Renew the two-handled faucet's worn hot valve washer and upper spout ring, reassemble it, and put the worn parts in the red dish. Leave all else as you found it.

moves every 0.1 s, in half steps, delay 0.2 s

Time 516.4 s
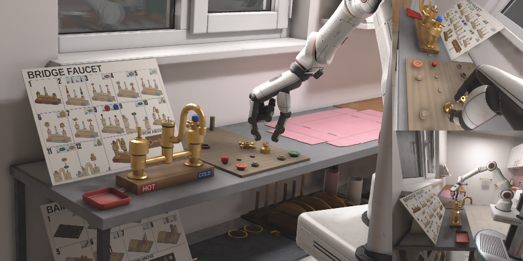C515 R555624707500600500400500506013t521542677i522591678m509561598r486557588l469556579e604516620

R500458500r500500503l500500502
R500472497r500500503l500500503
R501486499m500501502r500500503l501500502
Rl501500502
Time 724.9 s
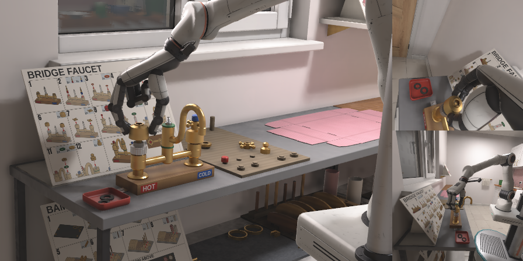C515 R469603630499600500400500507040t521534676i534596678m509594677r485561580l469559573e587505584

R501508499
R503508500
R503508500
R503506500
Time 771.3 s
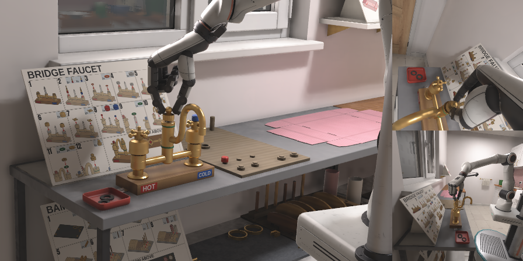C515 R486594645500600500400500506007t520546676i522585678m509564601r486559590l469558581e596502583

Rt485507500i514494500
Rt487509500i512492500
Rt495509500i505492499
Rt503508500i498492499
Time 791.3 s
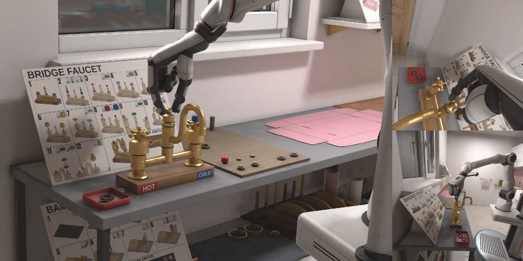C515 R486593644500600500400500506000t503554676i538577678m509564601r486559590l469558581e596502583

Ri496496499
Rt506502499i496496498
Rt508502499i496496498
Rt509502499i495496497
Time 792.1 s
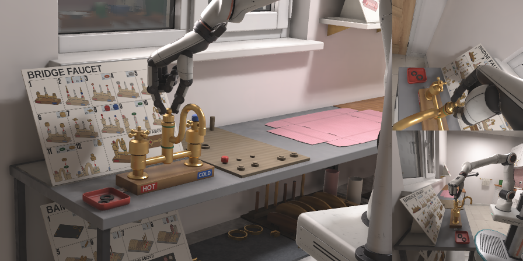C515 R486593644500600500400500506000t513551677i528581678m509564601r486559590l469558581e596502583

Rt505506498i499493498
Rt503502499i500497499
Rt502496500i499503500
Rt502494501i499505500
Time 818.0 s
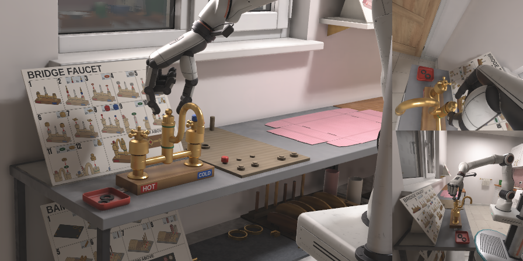C515 R486594644500600500402500482022t521537676i522597678m509562605r486557594l470556585e592504587

R503500500499464499500
R503500500497464500500
R501500499497464500500
R501500499500464500500
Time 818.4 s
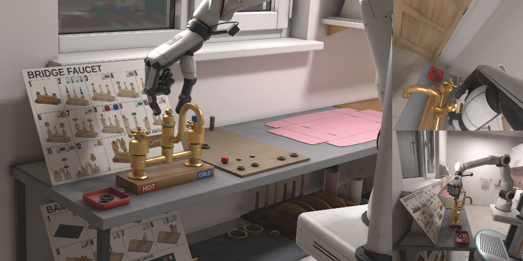C515 R486594644499600500412500452022t521537676i522597678m509562605r486557594l470556585e586508595

R501500499500464500500
R503500500499466499500
R503500500499466499500
R503500497499464499500
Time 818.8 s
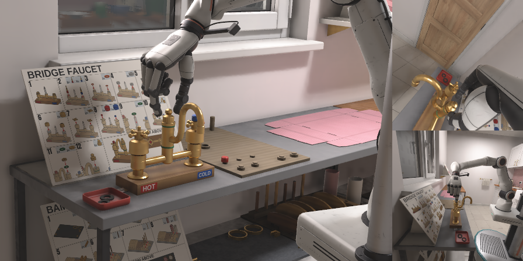C515 R486594644499600500426499433022t521537676i522597678m509562605r486557594l470556585e581511599

R503500497499464499500
R501500499500466497500
R501502499500468497500
R501508499499476499500
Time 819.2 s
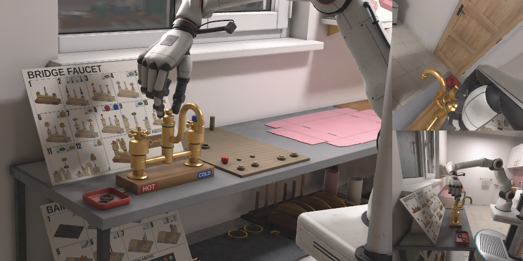C515 R486594644499600500446499416022t521537676i522597678m509562605r486557594l470556585e575516604

R501518499499486499500
R501522499
hold
R504502499
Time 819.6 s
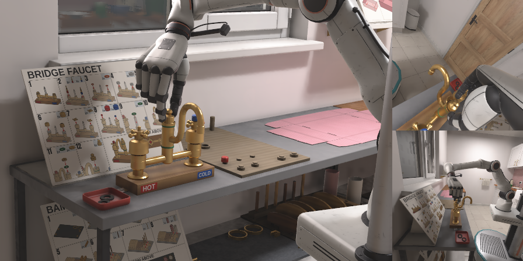C515 R486598644499600500460499408022t521537676i522597678m509562605r486557594l470556585e570521608

hold
hold
Rt500504500i500498500
Rt500505500i500497500
R503498500501502501500
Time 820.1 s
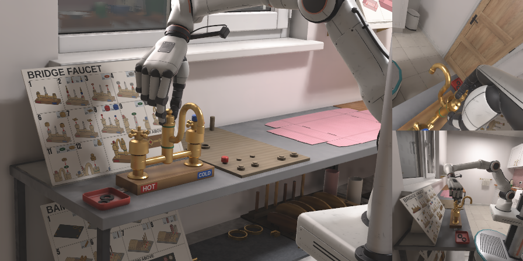C515 R486599644500600499460499408021t521538676i522596678m509562605r486557594l470556585e570521608

Rt500504500i500497500
R503496497500500500500i499497500
R503496497500500500500t500503500i500497500
R501498499500508500500t500498500i500497500
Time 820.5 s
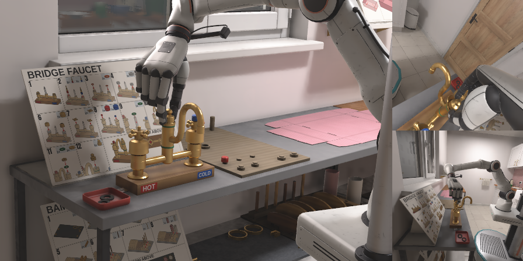C515 R486599644499600500459500409014t521543676i522593678m509562605r486557594l470556585e570521607

R503496500500516500500i500496500
R503496500500524500500
R504496499500532500500i500496500
R506498500501536501500t501506499i501496499m500500499r500500499l500500499
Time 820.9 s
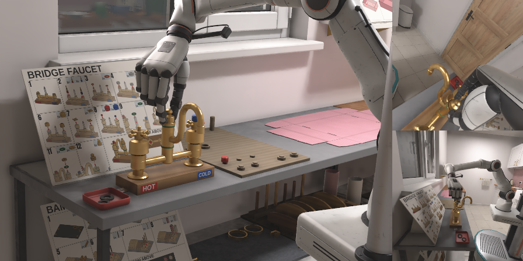C515 R486598644500600500449500414014t521541676i522590678m509562605r486557594l470556585e572519606

R504498502500536503500t501513497i501490497m500500496r500500496l500500496
R503498500500534503500t501517496i502484495m500500495r500500496l501500496
R503496500501536501500m500500495r500500496l501501496
R503496500501536501500t503516496i502484495m500500495r500500496l501501496
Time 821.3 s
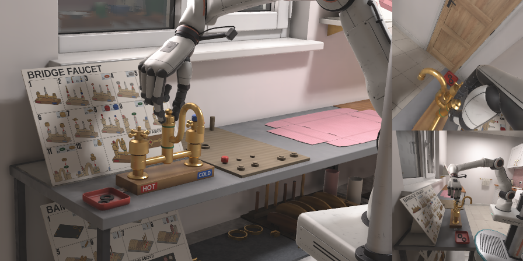C515 R486599644500600499428499430009t520545676i522588678m509562602r486557590l470556581e579513601

R503496500501534501500i502485495m500500496r500500496
R503496503501534501500t506516496m500500496r500501496l500501497
R503496503501534501500t507516496m500500496r500501496l500501497
R503498500500486500500t508516496m500500496r499501496l500501497
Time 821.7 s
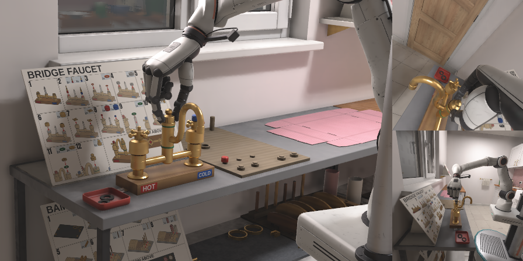C515 R486599644501600499413500451009t517545676i522587677m509562596r486557586l470557577e584509596

R504498496500472500500m500500496r499501496l500501497
hold
Rm500501497r500502498l500501498
R504498496
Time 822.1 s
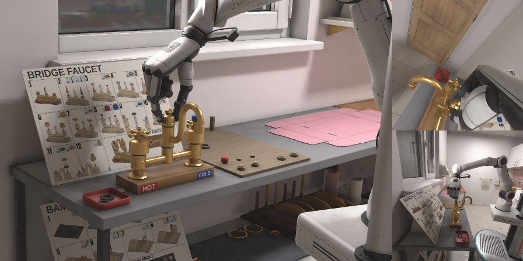C515 R486598644500600499416500446009t520545676i522588677m510562591r486559581l469559573e583510597

R504498499500500500500
Rm500501500r499502499
R503498497
hold
Rt503509498i501491498
R504498496t500502500i500498500r500499500
R504498493t500499500i500501500
Rt500499500i500501500
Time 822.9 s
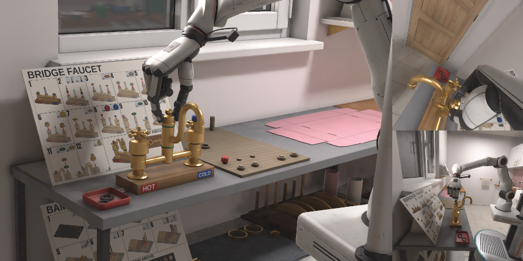C515 R486598644500600499416500446010t520545676i522588678m510564589r485561579l469559572e583510597

R504498496500494500500t501498500i500502500
R503498497500484500500t501498500i500502500
R503498497500474500500t502494500i500505500m500498504r501499502l500498503
R503498497499462501500m500499505r501499505l500498505
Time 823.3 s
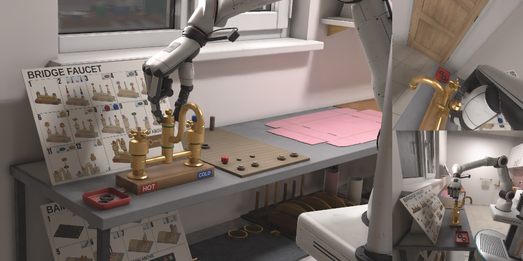C515 R486598644500600499417500445014t519542676i522590678m510564589r486560580l469559572e583510597

R503498500499452501500i499504500m500499510r501499505l501496505
R503500500499450499500m499500507r500498509l501498507
R501500499499454499500i500501500l501500505
R501498499499462499500m499500503r499499506l501500505
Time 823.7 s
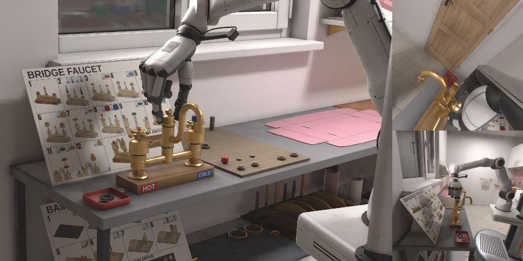C515 R486598643499600500435499424021t521537676i522596678m510562596r487559584l469556577e577514602

R501498499499472499500m500500503
Rm500500503r500500502l500500502
Rm500500503l500500501
Rm500500503r500500501
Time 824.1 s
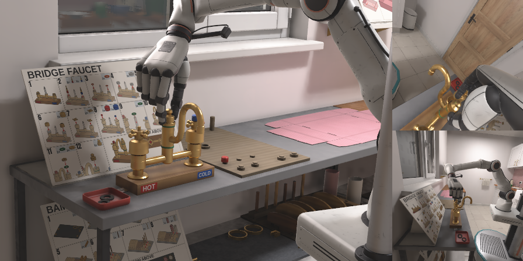C515 R486598643499600499459499409022t521536676i522597678m509562601r486557592l470555583e570521607

Rm500500503
Rt501504500i500496500
Rt501505500i500495500
Ri500495500
Rt500504500i500495500
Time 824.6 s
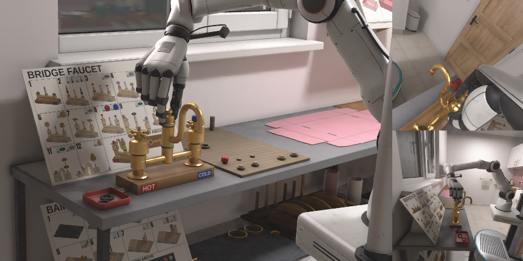C515 R486598643500600499460499408019t521538676i522595678m509561605r486557594l470555584e570521608

Rt500499500i500495500
Ri500494500
R503498500500504500500i500494500
R503498503500510500500i500494500
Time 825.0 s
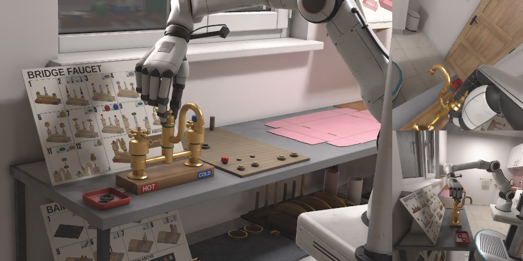C515 R486598643500600499460499408014t521540677i522589678m509561606r486557594l470555584e570521608

R503498506500518500500t501505499i501495498m500500499r500500499
R503498503501528501500t501511498i502489496m500500496r500500496l501501497
R503498503503534500500t501516496i502483494m500499495l501501496
R503496503501536501500t501516496i502482494m500500495r500500496
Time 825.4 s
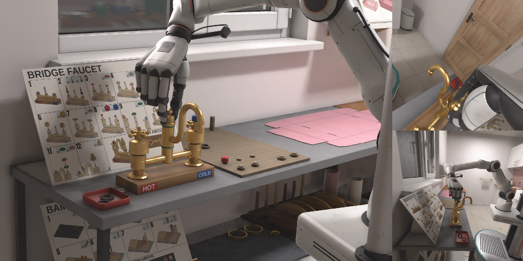C515 R486599644501600498451499413012t521541676i522587679m509562605r486557593l470555584e572519606

R503496503501536501500t503515496m500500495r500500496l501501496
R506496503501536501500m500500495r500500496
R506496503501536501500m500500496r500501496l501501497
R506496503501536501500t506514496m500500496r500501496l500501497
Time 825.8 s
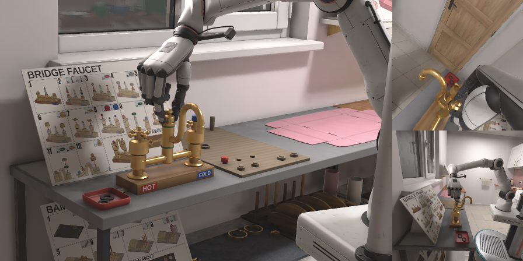C515 R486599644501600498430500429010t519543676i522586678m509562598r486557587l470557579e578514602

R506496503503536500500i503483495m500500496r499501496l500501497
R506496503504536502500t508514497m500500496r499501496l500501497
R503498500500494500500m500501496l500501497
hold
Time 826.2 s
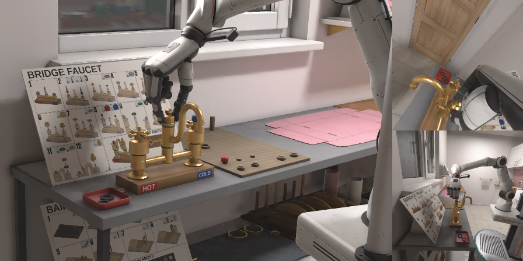C515 R486599644501600498414500449009t517544675i523586678m509562593r486558582l470558575e584509596

Rt508514497i502482494m500502498r500502499l500501499
hold
hold
Rt505511497i501488496r500501499
